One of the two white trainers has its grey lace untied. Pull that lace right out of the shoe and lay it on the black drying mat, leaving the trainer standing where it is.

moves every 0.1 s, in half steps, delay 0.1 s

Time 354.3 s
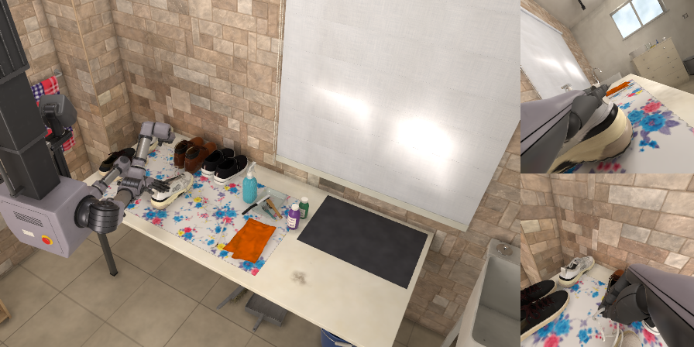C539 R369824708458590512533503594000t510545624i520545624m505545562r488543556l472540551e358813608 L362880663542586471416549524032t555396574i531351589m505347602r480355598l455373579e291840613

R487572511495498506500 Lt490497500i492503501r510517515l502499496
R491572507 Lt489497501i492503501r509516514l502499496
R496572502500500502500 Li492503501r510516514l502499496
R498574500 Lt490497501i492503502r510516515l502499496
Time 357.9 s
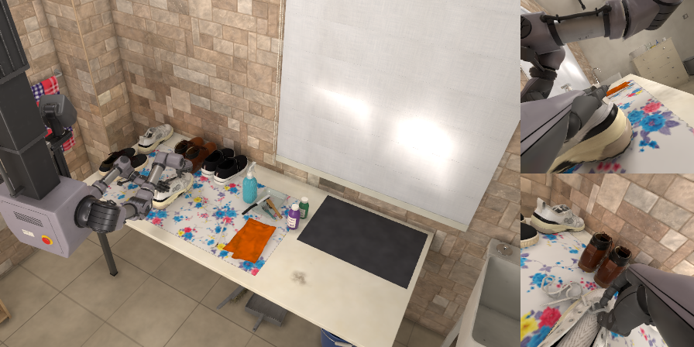C539 R395867697488599508528496596002t515534624i521558625m505544575r489540566l473538560e364833596 L362880663541586471416548524032t555396575i531351589m505347602r480355597l455373578e291840613

R498516496 Lt491497499i492503501r510516515l502499497
Li492503501r510516515l502499497
Rt500501500 Li492503501r510516515l502499496
Ri500503501 Lt491497500i492503501r510517515l502499496
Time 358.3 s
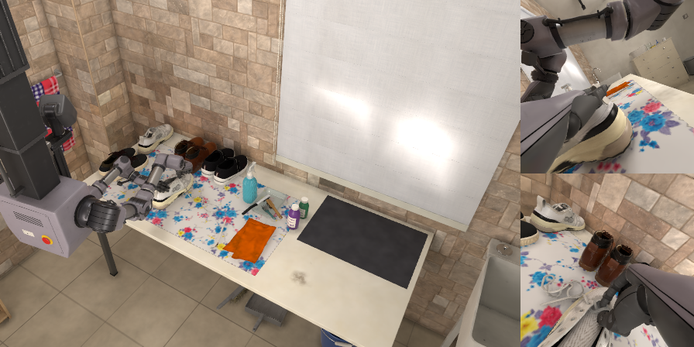C539 R394868698488599508528496596000t515534624i521555624m505544575r489540566l473538560e364833596 L362880663542586471416549524032t555396574i531351589m505347602r480355597l455373579e291840613

Rt500505500i500499501 Lt490497500i492503501r510517515l502499496
Li492503501r510517515l502499497
Rt500505500i500498501 Lt491497500i492503501r510516515l502499497
Rt500505500i500497501 Li492503501r510516515l502499497
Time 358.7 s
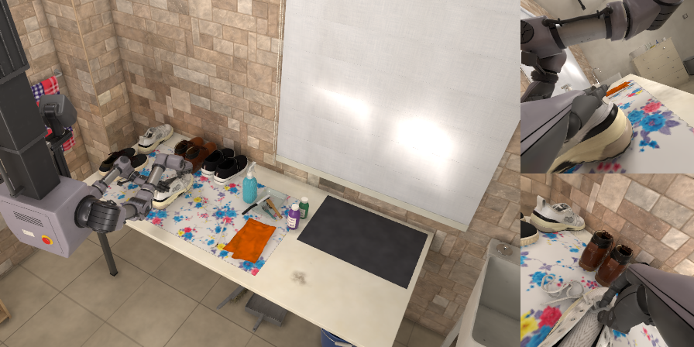C539 R395868698488599508528496596000t515537625i521553625m505544575r489540566l473538560e364833596 L362880663542586471416549524032t555396574i531351589m505347602r480356598l455373579e291840613

Rt500506500i500497500 Li492503501r510516515l502499496
Rt500507499i500496499 Li492503501r510516515l502499496
Rt500508499i499495498 Li492503501r510516515l502499496
Rt501506498i500497499 Li492503502r510516515l502499496
